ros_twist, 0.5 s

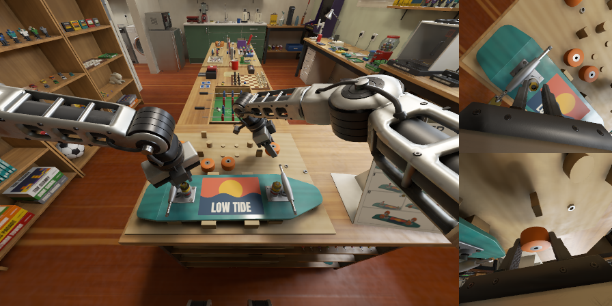R 546 -167 72, -6 -57 -82, 99 -11 0, 53. L 369 129 117, 21 2 -98, 55 -83 10, 26. Base. Head 0 45. Camera 121 0 473, 71 0 -71, 0 -100 0

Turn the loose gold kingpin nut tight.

right_twist: {linear: {x: 0.000, y: 0.000, z: 0.000}, angular: {x: 0.00, y: 0.00, z: 0.00}}
right_gripper: {position: 0.043}
left_twist: {linear: {x: -0.002, y: 0.000, z: 0.003}, angular: {x: -0.16, y: 0.36, z: 1.05}}
left_gripper: {position: 0.026}
cmd_vel: {linear: {x: 0.000, y: 0.000}, angular: {z: 0.000}}
head: {pan: 0.00, tilt: 0.00}
